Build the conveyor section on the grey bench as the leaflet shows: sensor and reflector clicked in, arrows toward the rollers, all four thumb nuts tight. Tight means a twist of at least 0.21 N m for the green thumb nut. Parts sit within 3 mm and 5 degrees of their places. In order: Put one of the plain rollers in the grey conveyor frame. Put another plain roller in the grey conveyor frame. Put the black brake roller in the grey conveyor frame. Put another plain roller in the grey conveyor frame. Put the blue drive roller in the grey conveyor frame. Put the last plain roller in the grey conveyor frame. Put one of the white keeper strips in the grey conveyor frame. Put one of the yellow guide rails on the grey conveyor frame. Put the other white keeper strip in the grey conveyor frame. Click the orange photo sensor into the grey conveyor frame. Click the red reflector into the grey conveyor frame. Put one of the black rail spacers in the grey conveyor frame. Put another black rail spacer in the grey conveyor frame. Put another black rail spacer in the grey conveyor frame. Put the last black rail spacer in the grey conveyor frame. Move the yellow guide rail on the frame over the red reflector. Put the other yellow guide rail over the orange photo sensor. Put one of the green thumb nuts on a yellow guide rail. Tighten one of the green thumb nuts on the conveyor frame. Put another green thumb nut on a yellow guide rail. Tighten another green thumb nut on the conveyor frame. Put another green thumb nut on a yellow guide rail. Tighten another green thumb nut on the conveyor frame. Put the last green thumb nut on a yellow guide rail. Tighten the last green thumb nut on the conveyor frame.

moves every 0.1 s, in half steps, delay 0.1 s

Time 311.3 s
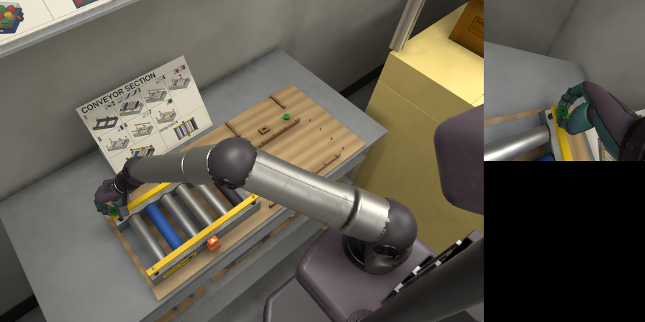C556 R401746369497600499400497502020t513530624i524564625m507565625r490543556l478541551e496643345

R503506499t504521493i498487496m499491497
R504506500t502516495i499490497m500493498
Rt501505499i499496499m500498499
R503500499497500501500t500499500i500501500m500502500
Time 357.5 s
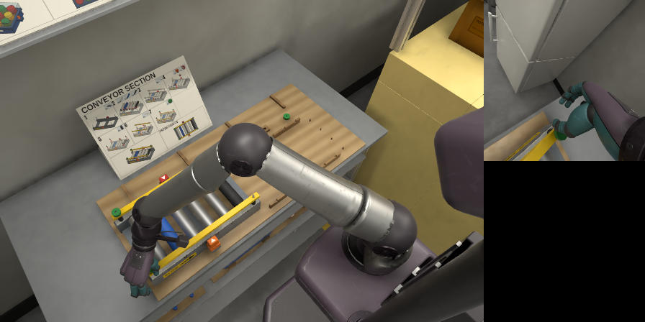C556 R434748316500600500464500407032t519524624i524570625m506571625r490540566l479539559e501632343

R480500544t497499500
R503498550t499495501
R529498542t500494502
R547500526t501491502
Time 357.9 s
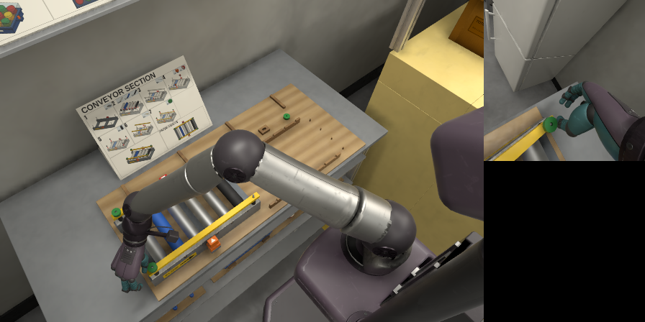C556 R428748321500600500464500407025t514531622i524570625m506571625r490540566l479539559e499635344

R555500501t503490502
R554500474t507492502
R534500450t508497501
R510498439t507501500
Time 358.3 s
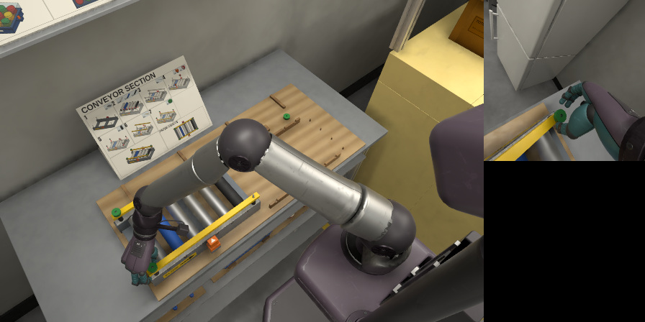C556 R435748323500600500464500407038t512518625i524570625m506571625r490540566l479539559e502632347

R477500445t503503500
R452500465t499504499
R445500501t497504499
R452498533e481534493
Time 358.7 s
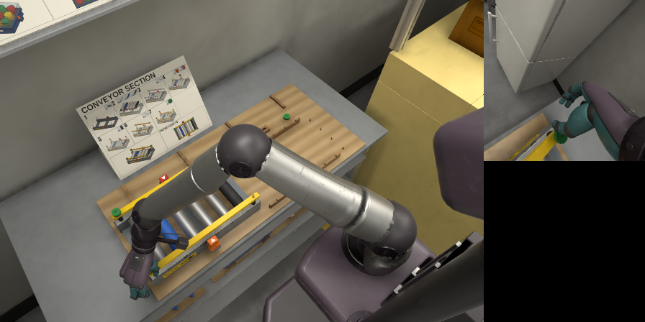C556 R433748315500600500464500407036t519520625i524570625m506571625r490540566l479539559e501633343

R480498553
R509498557
R536498545t499498501
R552498526t500497501
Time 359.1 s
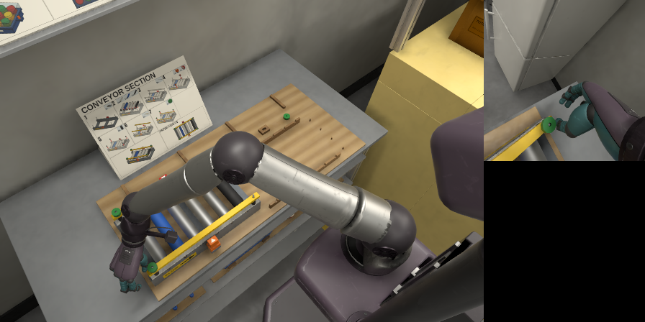C556 R428748321500600500464500407031t514525624i524570625m506571625r490540566l479539559e499636344

R555498499
R552498473t505497501
R534498450t506500501
R511498437t507503500
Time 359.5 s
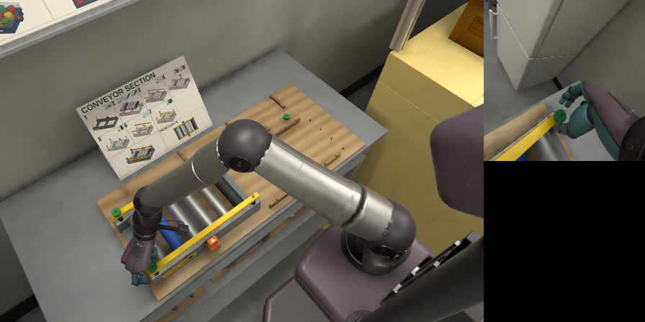C556 R435748323499600500464500407037t511518625i524570625m506571625r490540566l479539559e502632347

R478498442t505506499
R453498459t502509499
R444500498t499505499
R453498531t498502500e480534495
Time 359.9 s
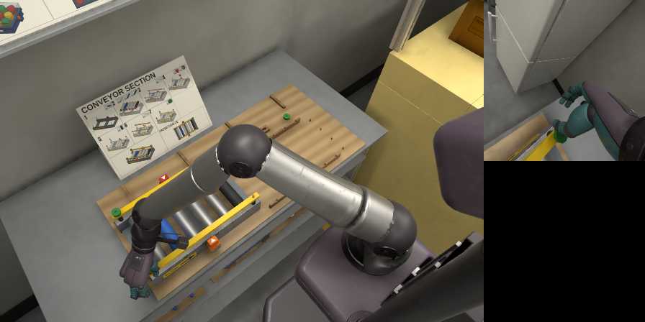C556 R433748315500600500464500407034t518522624i524570625m506571625r490540566l479539559e501632343

R480498553t498500500
R510496555t498499500
R537498543t498497500
R553500529
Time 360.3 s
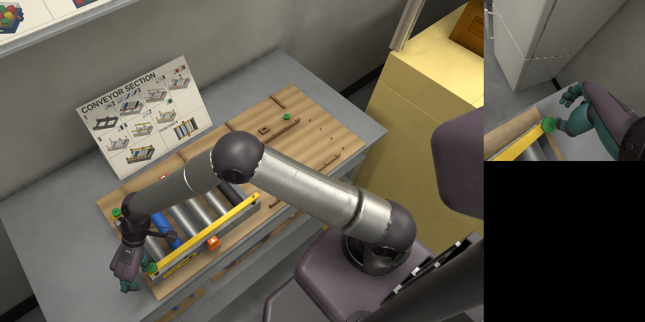C556 R428748321500600500464500407029t514527624i524570625m506571625r490540566l479539559e499636344

R557500500t502493501
R552500473t505495501
R534498450t507499501
R509496438t506502500
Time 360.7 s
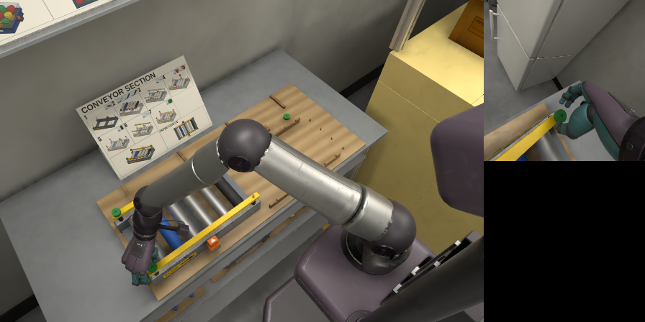C556 R435748323500600500464500407038t512518624i524570625m506571625r490540566l479539559e502632347

R477498444t503504500
R454498461t501506500
R445500501t499504500e475536478
R453498531t498502499
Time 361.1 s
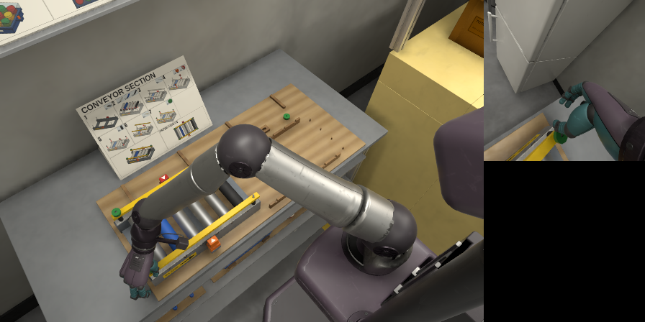C556 R433748315500600500464500407035t518521625i524570625m506571625r490540566l479539559e501632343

R480498553
R509498557t497498500
R536498545
R550500534t499493501
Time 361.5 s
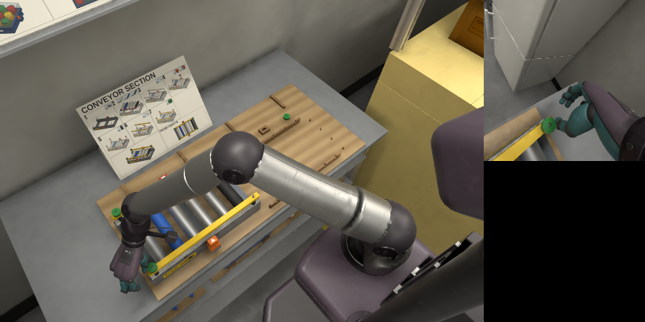C556 R428748320500600500464500407028t515528623i524570625m506571625r490540566l479539559e499636343

R547502526t502490502
R538502522t506497502i500495500m500495500
R526502514i500490500m500489500
Rt503508499i499498500m500498500
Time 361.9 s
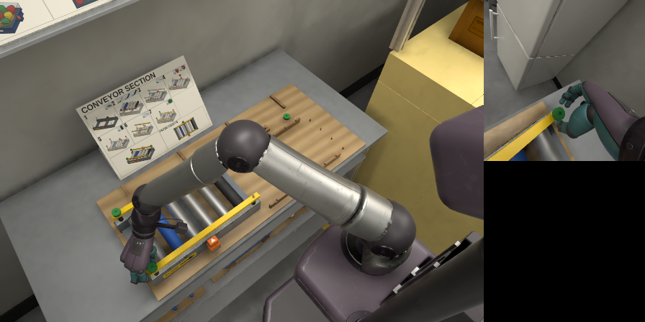C556 R434748326500600500464500407032t512523624i524570625m506570625r490540566l479539559e502633348

Rt502517496i499494498m500495498r500500497l500501498
Rt503526491i498490496m499491495l501500497
Rt502522493m499489496r500500497l501501497
Rt501516495i499491497m500491497r500500497l501501498
